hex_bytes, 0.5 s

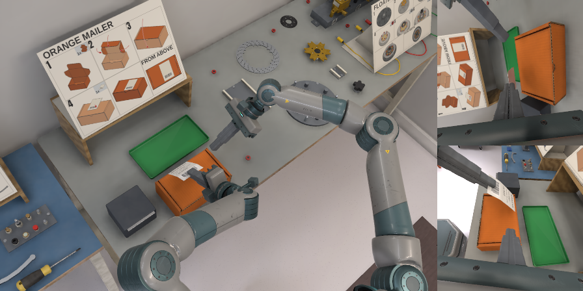R 95 1204 718, -58 74 -33, -50 0 87, 0. L 25 1168 596, -52 59 62, 37 81 -46, 0. Base. Camera 1360, 8 86 51, 100 -9 0

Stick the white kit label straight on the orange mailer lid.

8017FE7FE800800800FFF96385D83D800800800FFF800800800
